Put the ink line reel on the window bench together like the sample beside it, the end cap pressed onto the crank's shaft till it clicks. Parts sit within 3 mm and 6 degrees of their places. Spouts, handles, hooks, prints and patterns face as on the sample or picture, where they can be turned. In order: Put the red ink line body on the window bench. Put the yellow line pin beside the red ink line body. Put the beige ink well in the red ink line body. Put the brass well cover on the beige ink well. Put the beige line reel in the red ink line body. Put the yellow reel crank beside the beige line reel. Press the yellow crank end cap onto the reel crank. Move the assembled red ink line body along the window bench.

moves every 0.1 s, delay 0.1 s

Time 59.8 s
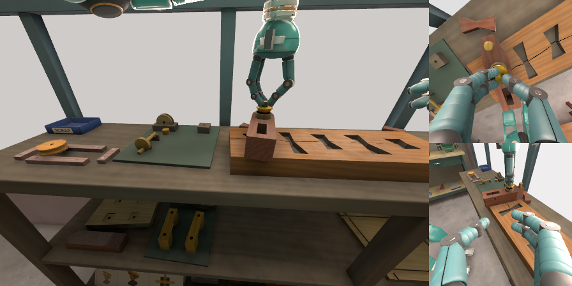C529 R574513302424543548553500585037t500472645i512526646m488526646e589523215 L531522342501600503578501438003t500511646i512490647m488490646e457475324 E533528

L500502500
L500503500500500500500
L500503500
L500503500
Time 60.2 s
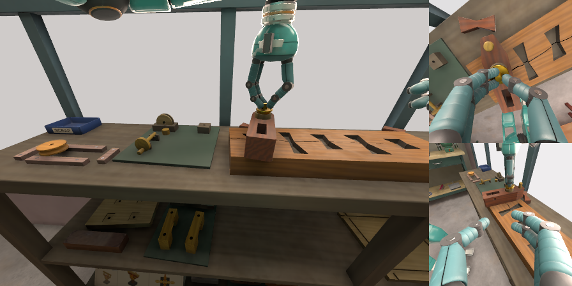C529 R574513302424543548553500585037t500472645i512526646m488526646e589523215 L531523342502600503579501438003t500511646i512490647m488490646e457475324 E533528

L500502500
hold
hold
Lt500497498i500503499m500502499
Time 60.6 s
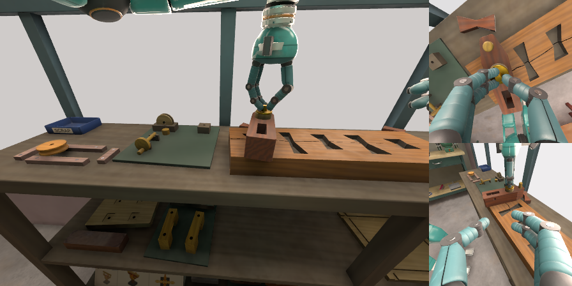C529 R574513302424543548553500585037t500472645i512526646m488526646e589523215 L531524342502600503578501438003t500511646i512490647m488490646e457476324 E533528

Lt500499500i500501500m500501500
Lt500501500i500499500m500499500
Lt500502500i500498500m500498500
Lt500503500i500496500m500496500
